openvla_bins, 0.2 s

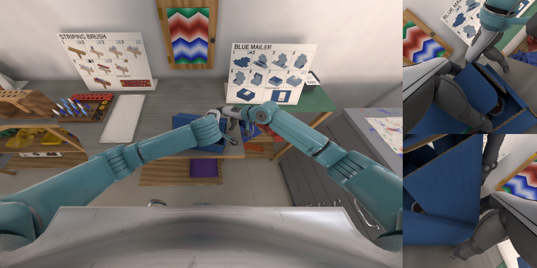R 109 -56 662, -17 41 90, -74 -65 16, 80, tips 15 -1 125, 20 95 125, 4 94 125. L 49 -26 570, 3 40 92, -16 91 -39, 96, tips 15 10 123, 21 -104 125, 4 -105 125. Base. Head 0 57. Camera 582, 0 -54 -84

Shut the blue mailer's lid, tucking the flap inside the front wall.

128 128 128 128 128 128 211 128 128 128 128 128 128 128 128 128 128 125 126 108 125 128 223 128 127 128 127 128 128 128 128 128 128 128 128 128 128
